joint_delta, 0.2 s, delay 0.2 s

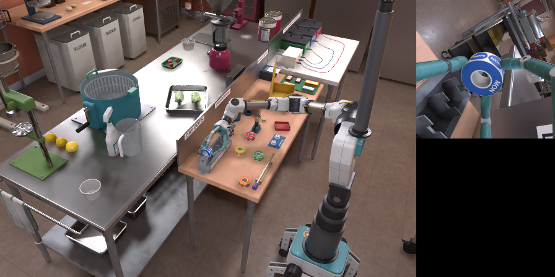R joints 70 31 -66 77 134 -54 -13, 676 95 119, -2 96 -26, 86 15 48, 54, tips 0 -34 199, 24 15 199, -33 19 199. Torso joints 277. Base. Camera -4 1309 1318, 38 -68 -63, -87 -49 1

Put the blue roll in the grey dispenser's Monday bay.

R471484510470492491467485t500509498i488493497m514492497 B500500500
